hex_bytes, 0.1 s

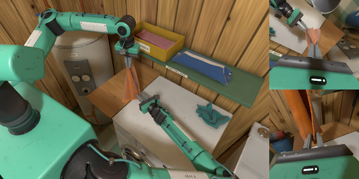R 11 726 591, -54 14 83, 84 1 54, 18. L -45 512 621, 0 100 1, -95 0 32, 4. Base. Camera 899, -2 75 66, 100 3 0

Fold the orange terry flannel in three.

80080A800800800800EB0800800800800800800F59800800800
